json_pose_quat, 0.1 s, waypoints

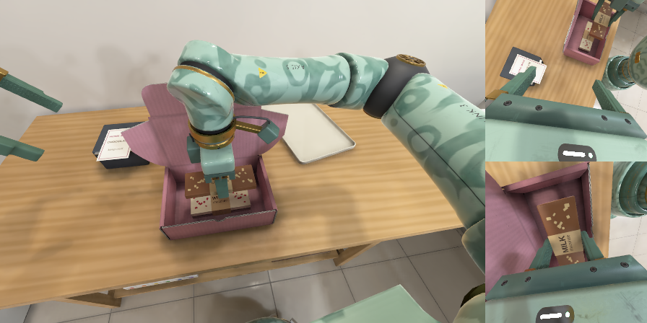R 427 -49 124, 0 -1 -100, -99 13 0, 54. L 528 211 248, 1 -57 -82, -100 -1 -1, 110. Base. Camera 194 -22 465, 60 -19 -78, -30 -96 0
{"right": {"position": [0.427, -0.049, 0.124], "rotation": [0.004, 0.659, -0.752, 0.001], "gripper": 0.054}, "left": {"position": [0.528, 0.211, 0.248], "rotation": [0.210, 0.676, -0.673, 0.215], "gripper": 0.110}, "base": [0.000, 0.000, 0.000]}

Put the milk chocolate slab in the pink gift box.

{"right": {"position": [0.427, -0.042, 0.123], "rotation": [0.001, 0.659, -0.752, -0.001], "gripper": 0.048}, "left": {"position": [0.527, 0.210, 0.248], "rotation": [0.209, 0.677, -0.673, 0.212]}}
